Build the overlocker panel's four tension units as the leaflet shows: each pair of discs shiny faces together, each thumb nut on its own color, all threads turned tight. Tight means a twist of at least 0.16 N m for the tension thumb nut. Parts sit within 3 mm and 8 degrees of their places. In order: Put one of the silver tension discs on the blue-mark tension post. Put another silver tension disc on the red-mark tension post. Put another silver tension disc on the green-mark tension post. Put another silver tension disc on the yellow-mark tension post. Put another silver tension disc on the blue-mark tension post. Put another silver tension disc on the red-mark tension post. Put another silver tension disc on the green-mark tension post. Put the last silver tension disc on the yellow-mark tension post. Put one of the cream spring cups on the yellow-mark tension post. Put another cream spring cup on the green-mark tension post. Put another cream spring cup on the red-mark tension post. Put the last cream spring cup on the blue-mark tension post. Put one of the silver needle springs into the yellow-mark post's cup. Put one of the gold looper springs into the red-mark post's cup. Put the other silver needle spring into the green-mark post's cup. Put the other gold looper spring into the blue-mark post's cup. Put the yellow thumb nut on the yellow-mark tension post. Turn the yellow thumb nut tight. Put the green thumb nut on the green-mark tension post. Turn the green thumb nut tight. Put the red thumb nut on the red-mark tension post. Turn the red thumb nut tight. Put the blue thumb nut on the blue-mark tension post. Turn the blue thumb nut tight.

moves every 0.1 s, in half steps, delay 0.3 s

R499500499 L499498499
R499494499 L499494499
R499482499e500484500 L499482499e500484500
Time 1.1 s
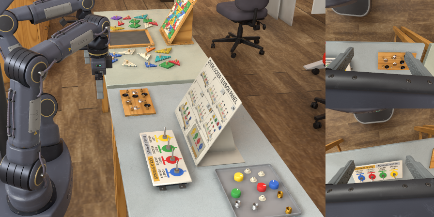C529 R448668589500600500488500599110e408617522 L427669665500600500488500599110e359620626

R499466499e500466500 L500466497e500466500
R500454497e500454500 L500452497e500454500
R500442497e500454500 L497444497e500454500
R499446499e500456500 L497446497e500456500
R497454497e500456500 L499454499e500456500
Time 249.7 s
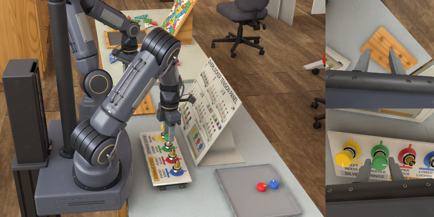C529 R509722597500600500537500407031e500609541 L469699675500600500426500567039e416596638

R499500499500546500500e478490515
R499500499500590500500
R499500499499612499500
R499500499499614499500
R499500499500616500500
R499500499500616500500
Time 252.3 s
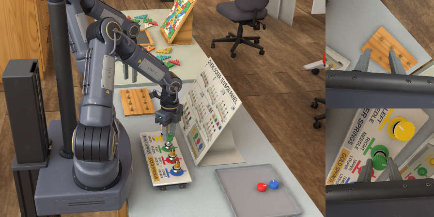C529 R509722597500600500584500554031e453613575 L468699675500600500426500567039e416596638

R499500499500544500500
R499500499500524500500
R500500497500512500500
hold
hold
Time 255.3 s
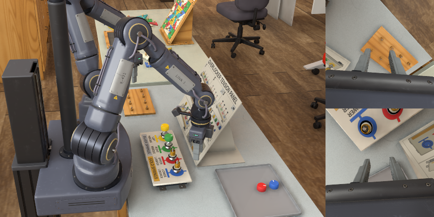C529 R538717557500600500518500598041e484603549 L469699675500600500426500567039e416596638

R608524462501422499500
R607526472501422499500
R606528479501422499500
R604530486501426499500e574572482
R600536493500432500500e569580488
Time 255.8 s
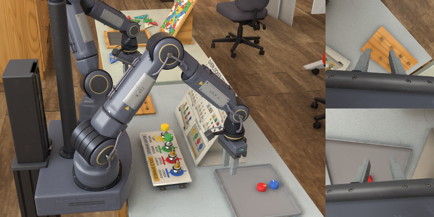C529 R565723546499600500452500587041e507613537 L469699675500600500426500567039e416596638

R582538498499444499500
R552536500500460497500
R524524501501478499500
R510512501501490499500
hold
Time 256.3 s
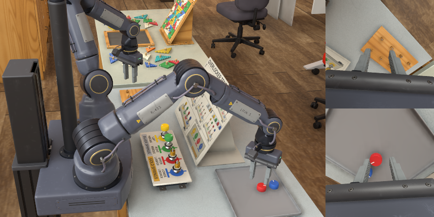C529 R588732544499600499414500550041e523631533 L469699675500600500426500567039e416596638

hold
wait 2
R497506500
R497516500
R497522500
R499522499
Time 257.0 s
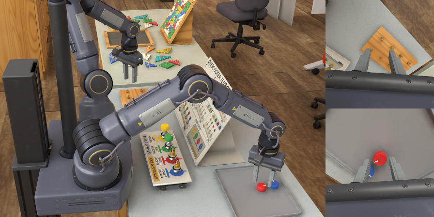C529 R589734544500600500411500547041e524633533 L469699675500600500426500567039e416596638

R499516499
R497510497500500500480
hold
hold
hold
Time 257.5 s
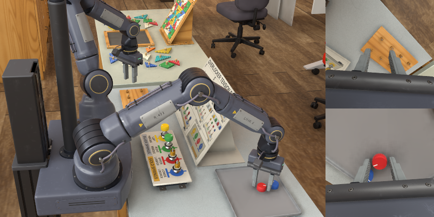C529 R589739545500600500411500547041e525636533 L469699675500600500426500567039e416596638

hold
hold
R499496499500496500500
R499478499500480500500
R494458497501458499500
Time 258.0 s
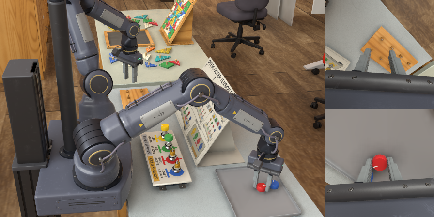C529 R589739545499600500411500547031e525636533 L469699675500600500426500567039e416596638

R471444489501434499500
R443442485500416500500
R419446492500408500500
R404456503499406501500
R397466516499406501500
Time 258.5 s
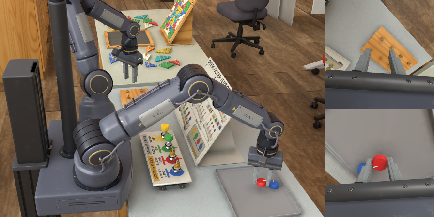C529 R585731543500600500401500513031e521626527 L469699675500600500426500567039e416596638

R396470526500406500500e446444476
R398476533500406500500e449452482
R398478538500406500500e454460481
R399482545500404503500e461468486
R404486549500406503500
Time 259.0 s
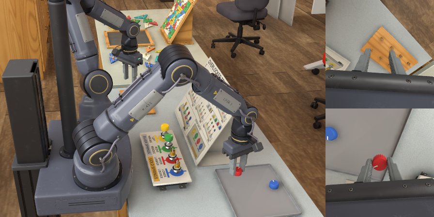C529 R561721546501600500424500435031e507610520 L469699675500600500426500567039e416596638

R405490554500408500500
R405490559500406500500
R408492562500406500500
R411496565501406501500
R416500566501412501500
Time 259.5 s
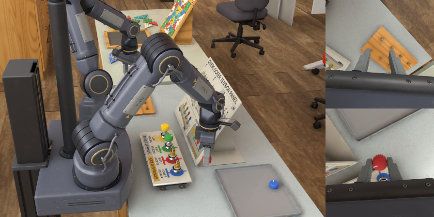C529 R534717561501600500506500400031e498604518 L469699675500600500426500567039e416596638

R427504560501424501500
R442510547500442500500
R464512529500462500500
R482508513
R494502503501496501500
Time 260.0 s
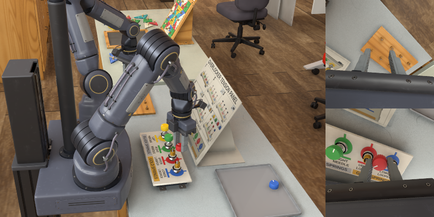C529 R516718575500600500567500426031e498604523 L469699675500600500426500567039e416596638

hold
hold
R499500499
R499502499
R499508499
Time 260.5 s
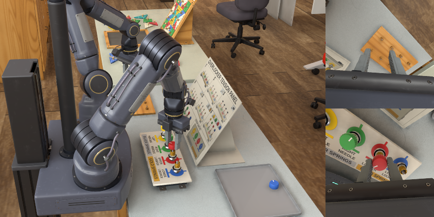C529 R512719578500600500575500434031e499605524 L469699675500600500426500567039e416596638

R499512499
hold
R499502499
hold
hold
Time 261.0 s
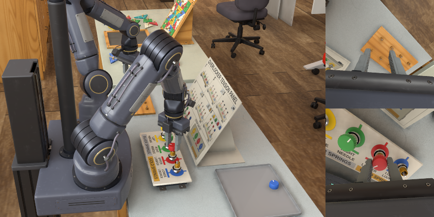C529 R512721578500600500575500434031e500606526 L469699675500600500426500567039e416596638

R499498499501546499500e482490516
R499498499500592500500
R499498499500614500500
R499498499500614500500
R499498499500616500500
R499498499499616499500e463488534
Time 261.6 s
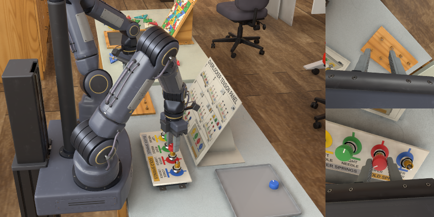C529 R512721578500600500533500406031e496603530 L469699675500600500426500567039e416596638

R499498499499618499500
R499498499500618500500
R497498497500618500500
R497498497500618500500e461494538
R497498497500616500500
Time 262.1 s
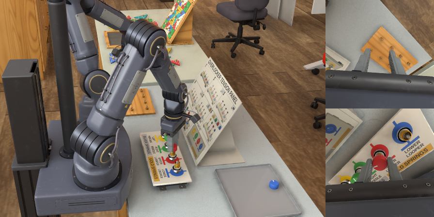C529 R512721578500600500428500430031e488601537 L469699675500600500426500567039e416596638

R497498497500618500500
R497498497500618500500
R497498497499616501500
R497498497499616501500
R497498497500616500500e459506541
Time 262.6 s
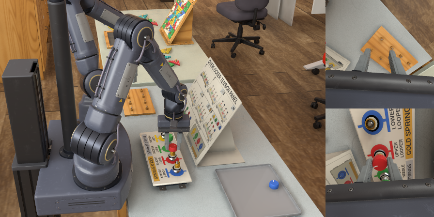C529 R512721578500600500403500526031e479600546 L469699675500600500426500567039e416596638

R497498497500618500500
R499498499500616500500
R499498499500616500500
R499498499500616500500
R499498499500618500500e457520545
